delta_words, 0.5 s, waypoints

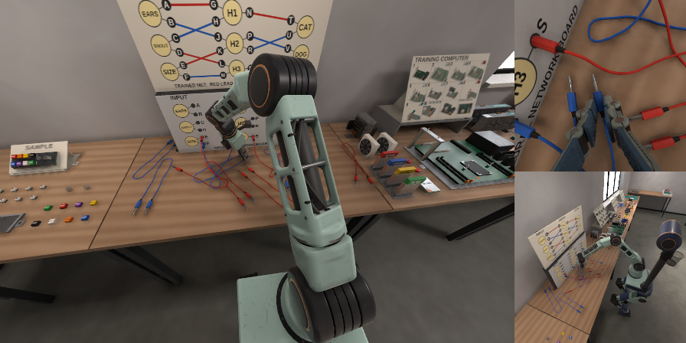R -61 561 618, 27 93 26, 68 1 -74, 13. Base. Head -7 47. Camera 591, 0 74 68, 100 0 0

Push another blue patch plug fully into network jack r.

R right 17 up 76 near 2 ccw 24 close 13 B500500500 E500500
